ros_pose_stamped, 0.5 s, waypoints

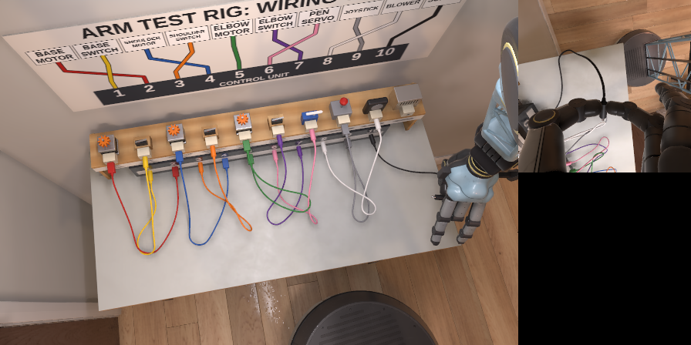R 471 -156 174, -13 5 -99, -93 34 14, 4, tips 0 -16 157, 30 94 176, 0 12 159, -30 101 174. Base. Camera 362 338 1157, 28 -8 -96, -27 -96 0
pose: {position: {x: 0.4711, y: -0.1562, z: 0.1735}, orientation: {x: 0.573, y: -0.816, z: -0.059, w: 0.041}}
gripper: {position: 0.0044}
thumb: {thumb_x: 0.0000, thumb_y: -0.0161, thumb_z: 0.1568}
index: {index_x: 0.0303, index_y: 0.0940, index_z: 0.1760}
middle: {middle_x: 0.0000, middle_y: 0.0116, middle_z: 0.1587}
ring: {ring_x: -0.0303, ring_y: 0.1012, ring_z: 0.1744}
base: {forward: 0.0000, left: 0.0000, turn_left: 0.000}

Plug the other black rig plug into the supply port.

pose: {position: {x: 0.5367, y: -0.1533, z: 0.1865}, orientation: {x: 0.237, y: -0.963, z: -0.122, w: 0.035}}
gripper: {position: 0.0000}
thumb: {thumb_x: 0.0000, thumb_y: -0.0044, thumb_z: 0.1501}
middle: {middle_x: 0.0000, middle_y: -0.0093, middle_z: 0.1437}
ring: {ring_x: -0.0303, ring_y: 0.1072, ring_z: 0.1701}
base: {forward: 0.0002, left: 0.0000, turn_left: 0.001}
